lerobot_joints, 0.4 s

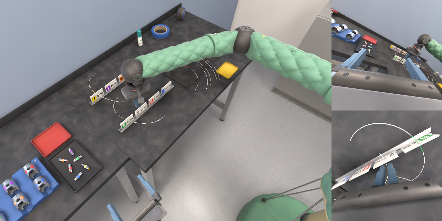R joints 78 49 -76 87 80 -94 86, 881 -357 56, 2 -2 -100, 76 65 0, 10. L joints 48 43 -53 118 23 -28 -123, 817 48 160, 74 -67 -7, -63 -72 29, 110. Torso joints 561. Camera 675 193 826, 9 -56 -82, -99 -14 -1
{"right_j1.pos": 78.0, "right_j2.pos": 48.5, "right_j3.pos": -75.9, "right_j4.pos": 87.1, "right_j5.pos": 79.7, "right_j6.pos": -94.1, "right_j7.pos": 86.3, "right_grip.pos": 9, "left_j1.pos": 47.6, "left_j2.pos": 43.4, "left_j3.pos": -52.8, "left_j4.pos": 117.9, "left_j5.pos": 23.0, "left_j6.pos": -27.7, "left_j7.pos": -123.1, "left_grip.pos": 100, "t1.pos": 561.0}

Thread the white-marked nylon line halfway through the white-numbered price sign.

{"right_j1.pos": 78.3, "right_j2.pos": 48.4, "right_j3.pos": -76.0, "right_j4.pos": 87.2, "right_j5.pos": 79.5, "right_j6.pos": -94.7, "right_j7.pos": 86.4, "right_grip.pos": 35, "left_j1.pos": 47.6, "left_j2.pos": 43.4, "left_j3.pos": -52.8, "left_j4.pos": 117.9, "left_j5.pos": 23.0, "left_j6.pos": -27.7, "left_j7.pos": -123.1, "left_grip.pos": 100, "t1.pos": 561.0}
